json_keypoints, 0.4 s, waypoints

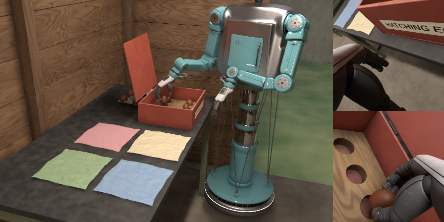R 394 -352 889, 0 -1 -100, 82 -58 0, 37, tips 15 20 124, 21 71 126, 4 72 125. L 270 -30 863, -10 0 -99, -99 0 10, 96, tips 15 12 123, 21 -106 124, 4 -106 125. Base. Camera 1791 937 1618, -68 -62 -39, -68 74 1
{"right": {"points": [394.2, -351.3, 1009.0, 370.6, -335.7, 889.0, 417.1, -368.4, 889.0], "thumb": [15.4, 20.0, 124.2], "index": [21.2, 71.3, 125.8], "middle": [3.8, 72.3, 125.3]}, "left": {"points": [282.7, -30.4, 982.0, 212.5, -30.0, 868.7, 327.9, -29.9, 856.6], "thumb": [15.1, 11.9, 123.1], "index": [21.2, -105.6, 124.3], "middle": [4.1, -106.2, 125.3]}, "base": [0.0, 0.0, 0.000]}

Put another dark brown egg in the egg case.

{"right": {"points": [393.5, -350.6, 1007.3, 375.9, -339.1, 887.3, 410.5, -363.5, 887.3], "thumb": [14.4, 31.0, 122.2], "index": [20.8, 63.7, 124.4], "middle": [3.9, 68.0, 124.3]}, "left": {"points": [282.5, -30.2, 982.1, 212.3, -29.9, 868.8, 327.7, -29.7, 856.7]}, "base": [0.1, 0.0, 0.000]}
